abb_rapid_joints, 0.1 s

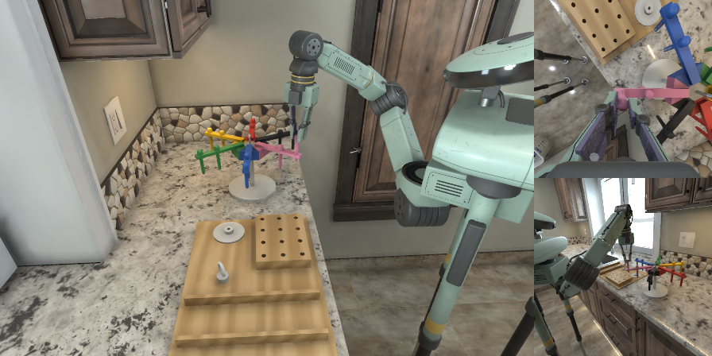R joints 56 120 -51 97 129 -115 -30, 593 40 252, 3 6 -100, 100 5 4, 16. Torso joints 603. Base. Camera 146 832 654, 49 -70 -52, -82 -57 -2
MoveAbsJ [55.6,119.8,-51.3,96.9,129.4,-114.6,-30.4], vmax, fine, tool0;
g_MoveTo 16.0;
Set_torso [602.6];
Set_base [0.0,0.0,0.0];

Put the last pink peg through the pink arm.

MoveAbsJ [55.3,118.7,-52.5,98.7,128.7,-114.0,-29.8], vmax, fine, tool0;
g_MoveTo 11.8;
